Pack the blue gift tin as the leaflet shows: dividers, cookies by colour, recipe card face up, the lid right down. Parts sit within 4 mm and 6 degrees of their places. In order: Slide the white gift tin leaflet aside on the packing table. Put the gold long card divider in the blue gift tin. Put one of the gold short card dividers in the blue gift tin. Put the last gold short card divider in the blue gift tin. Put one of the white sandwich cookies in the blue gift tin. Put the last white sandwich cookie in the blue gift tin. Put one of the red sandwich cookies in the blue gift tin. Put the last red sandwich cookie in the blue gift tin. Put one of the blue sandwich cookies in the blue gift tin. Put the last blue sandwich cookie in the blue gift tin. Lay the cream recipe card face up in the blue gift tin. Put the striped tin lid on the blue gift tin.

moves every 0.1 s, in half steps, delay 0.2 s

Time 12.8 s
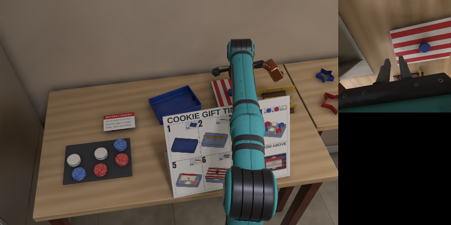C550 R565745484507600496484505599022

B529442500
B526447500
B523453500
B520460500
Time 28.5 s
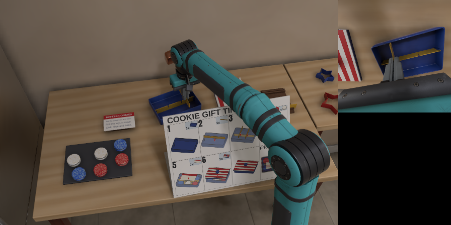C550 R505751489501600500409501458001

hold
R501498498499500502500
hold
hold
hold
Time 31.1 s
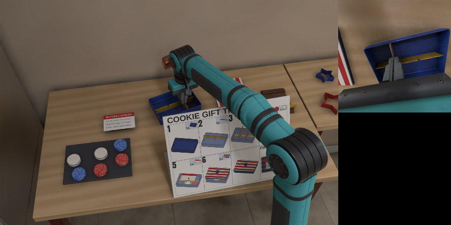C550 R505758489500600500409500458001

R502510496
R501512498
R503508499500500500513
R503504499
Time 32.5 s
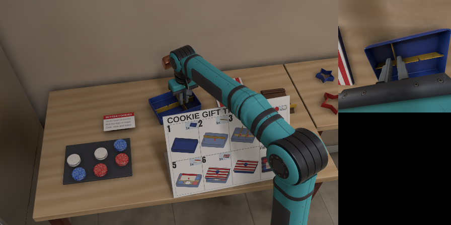C550 R507755489500600500411500455014

R658488489500446500500
R666496488500444500500
R668500489501442498500
R668500489501442499500
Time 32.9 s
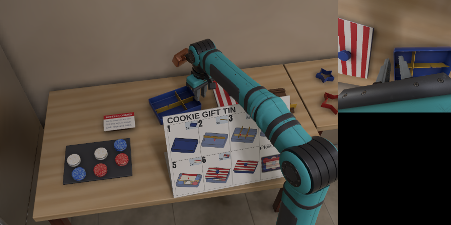C550 R532750488499600500428499431022

R666500488500442497500
R667498489499442498500
R668498489499444498500
R668500489499444498500
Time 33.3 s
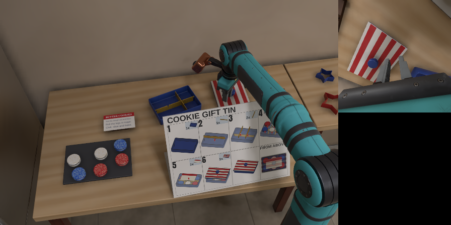C550 R555750486499600500450500413022

R668500488501444497500
R667500489501442497500
R662500489501444498500
R652500490500448498500
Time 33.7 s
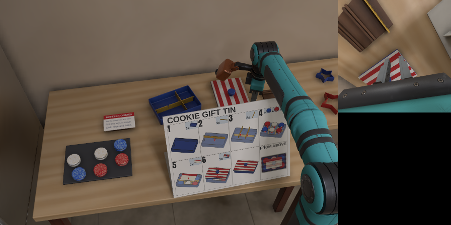C550 R582750485499600500480500402022

R624500493500458498500
R592498494500470498500
R554498495500482498500
hold
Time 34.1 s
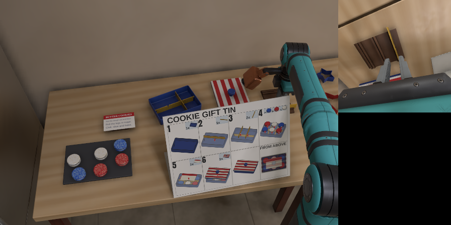C550 R605751483499600501508501400022

hold
R500500498498500498500
hold
hold
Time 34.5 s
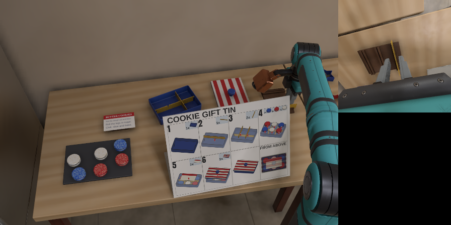C550 R610751483499600501514501401022

R498512500
R498524500
R498538498
R500540498
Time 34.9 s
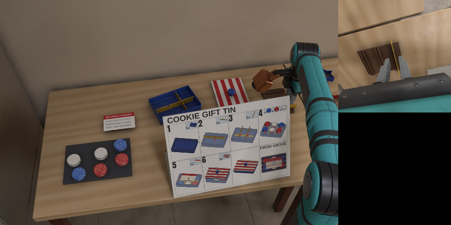C550 R610752483500600500514500401022

R500538498
R500534498
R498522498
hold
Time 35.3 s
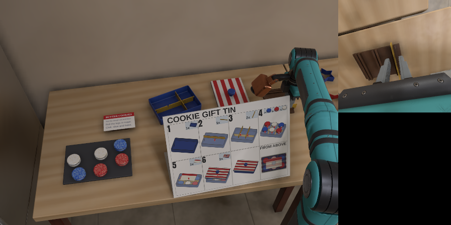C550 R610759483500600500514500401022

hold
R500498498500500500478
hold
hold
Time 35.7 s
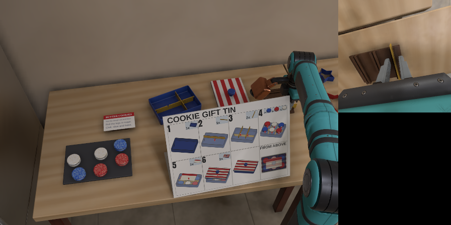C550 R610761483500600500514500401012

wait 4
R498498498
R496498497
hold
hold
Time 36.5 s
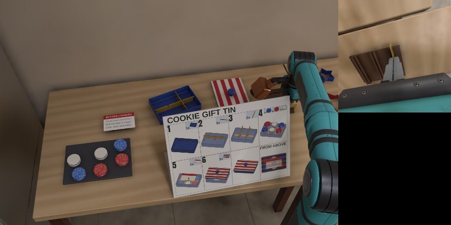C550 R610761483500600500514500401001

hold
R500476498
R494454499500502500500
R472432498502508500500
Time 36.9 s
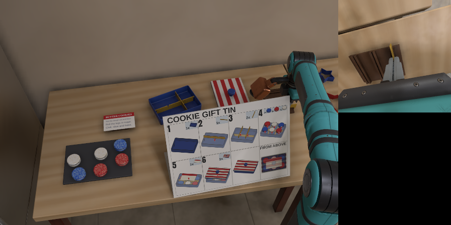C550 R610759483500600500514500401001

R440426498502518500500
R398446497500530500500
R365470498500542500500
R344492499500548500500
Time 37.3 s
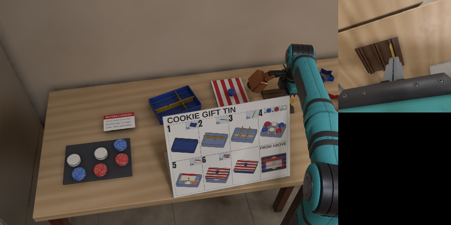C550 R602750483500600500506500400001

R334500498500550500500
R331504496500550502500
R332504496500552502500
R332504498500552502500
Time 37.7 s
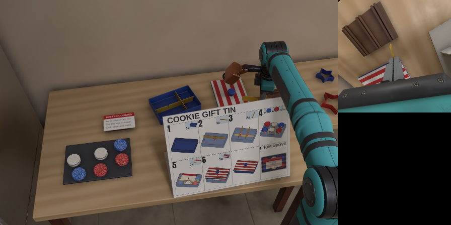C550 R577749483501600500479500402001

R332504497501552502500
R332504497501550502500
R333504496501550502500
R332504497501550502500
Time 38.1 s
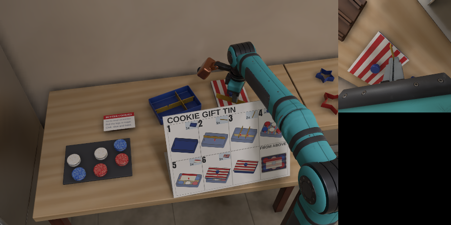C550 R550750483501600500451500413001

R331504498501552502500
R332504497502552503500
R333504498501552502500
R337504498500550503500
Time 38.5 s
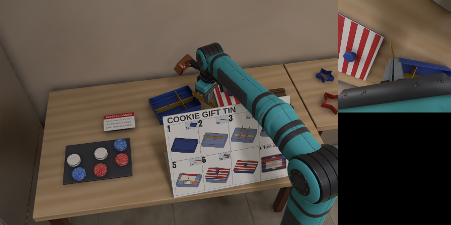C550 R522751483501600500428501430001

R348502497500546503500
R375504498500538503500
R409502497501528503500
R448500499
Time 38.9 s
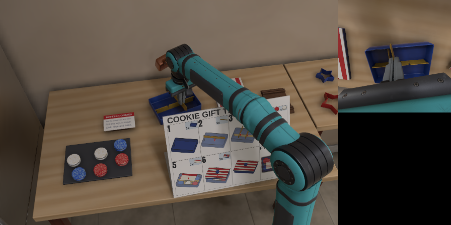C550 R495751483501600500412501453001

R476498499
hold
hold
hold
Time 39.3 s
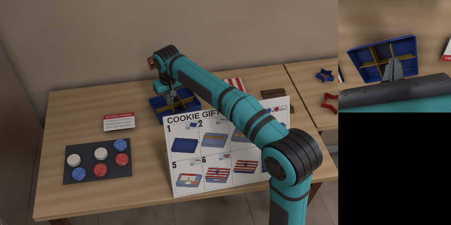C550 R491752483500600500410500457001

hold
R501498498500502500500
R502500496
R504504497
R503508497
R503510497
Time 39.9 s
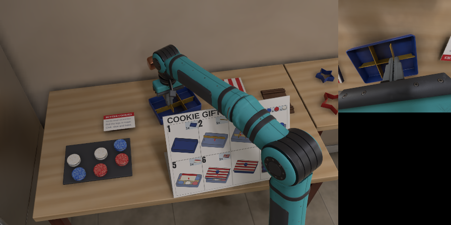C550 R490752482500600500409500458001

R502510496
R502510496
R501510498
R503510499
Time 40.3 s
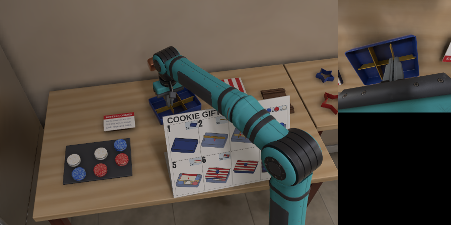C550 R491754482500600500409500458001

R503510499
R503512499
R501512498
R501512498
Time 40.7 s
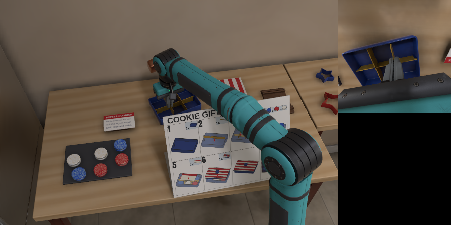C550 R491756482500600500409500458001

R501510498
R502510496
R503510497
R503510499
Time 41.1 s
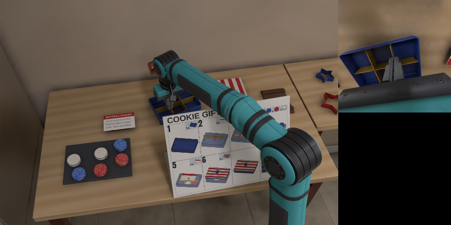C550 R491758482500600500409500458001

R503510499
R501512498
R501510498500500500513
hold
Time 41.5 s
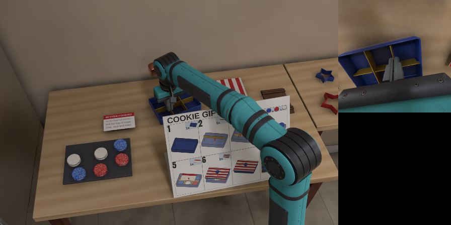C550 R491761482500600500409500458001

hold
hold
hold
hold
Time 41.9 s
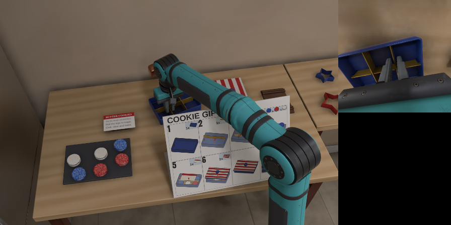C550 R491762482500600500409500458014

hold
hold
R503496497
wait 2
R503474497
R500452496
R486430474
R467424447500500500540
R441438413500500500540
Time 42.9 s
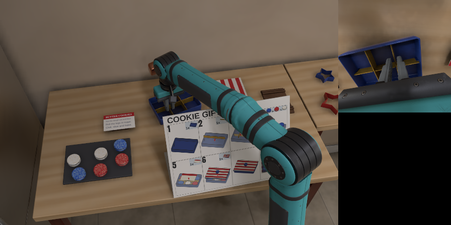C550 R490756482500600500409500458014

R424460388500500500540
R414480372500500500523
R411488364
R410492361
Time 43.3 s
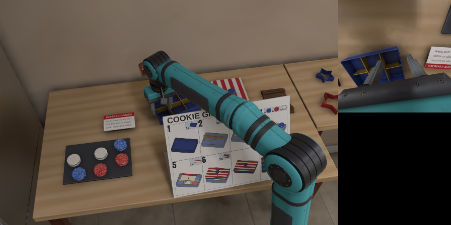C550 R477748463500600500409500458064

R408498361
R408502361
R410508362
R415512364
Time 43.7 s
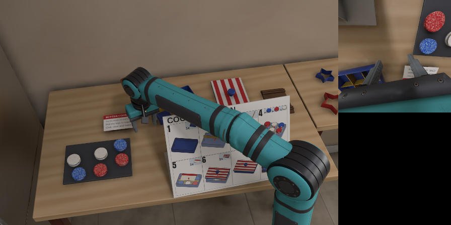C550 R464748444501600501409501458064

R421518371
R435518393
R451514420
R471508454
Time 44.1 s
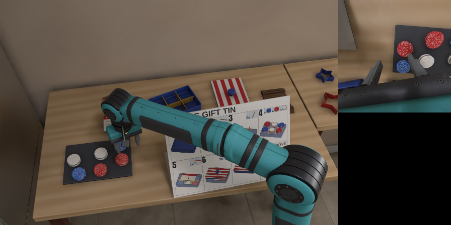C550 R451751423501600501409501458064

hold
hold
hold
hold
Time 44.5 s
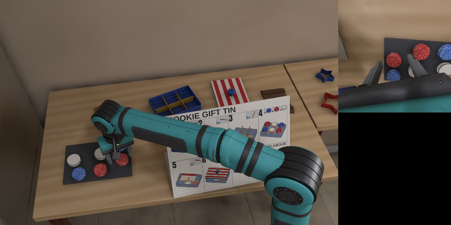C550 R447752418500600500409500458064

B502504500
B509514500
B517529500
B523540500
B525543500
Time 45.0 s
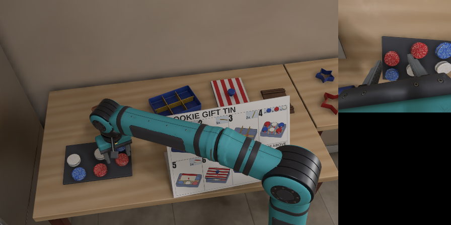C550 R442752421500600500409500458064

B522537500
B514524500
hold
hold
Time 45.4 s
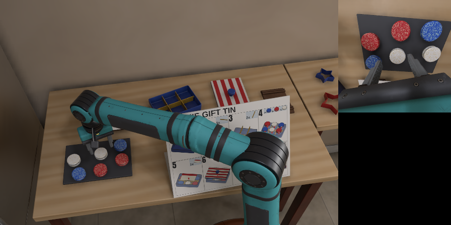C550 R427753430500600500409500458064

hold
hold
hold
hold
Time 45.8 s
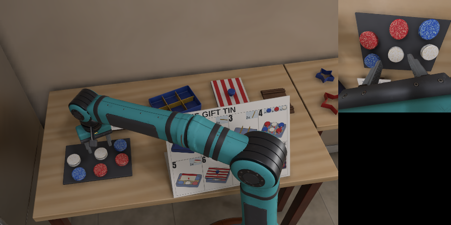C550 R427752430500600500409500458064

hold
R499516497
R496534498
R496548498
R499546497
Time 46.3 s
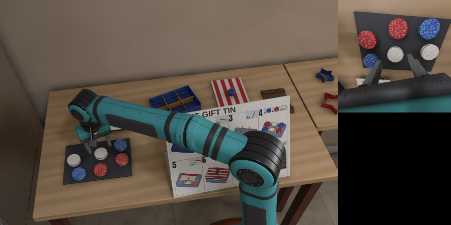C550 R427754430500600500409500458064

R501530498
R502514496
hold
R501500498500500500480
